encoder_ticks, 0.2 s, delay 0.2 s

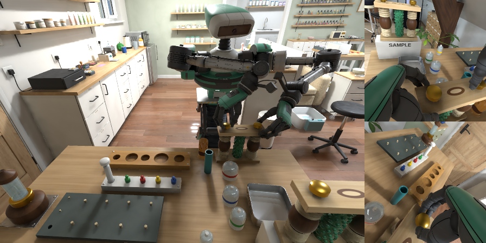R joints 114 8 -100 75 84 -116 139, 534 -52 172, 2 0 -100, 18 -98 1, 21, tips 14 27 124, 24 63 125, 6 64 125, -10 42 56, -22 42 51. L joints 113 61 -110 115 78 -27 78, 535 76 152, -1 -71 -71, -100 1 -1, 52, tips 16 -12 125, 23 -79 125, 6 -79 125, -10 -43 56, -22 -42 51. Torso joints 237. Base. Camera 1111 -194 530, -86 -4 -51, -3 100 -2
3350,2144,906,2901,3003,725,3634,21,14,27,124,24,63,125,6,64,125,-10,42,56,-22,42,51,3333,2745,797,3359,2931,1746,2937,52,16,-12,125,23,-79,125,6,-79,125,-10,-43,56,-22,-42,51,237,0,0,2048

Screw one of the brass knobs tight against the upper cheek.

3371,2137,875,2896,3037,746,3623,24,14,25,124,24,65,125,6,66,125,-10,42,56,-22,42,51,3334,2746,797,3360,2935,1746,2933,37,16,-42,119,23,-64,122,5,-65,122,-10,-44,56,-22,-42,51,236,0,0,2048
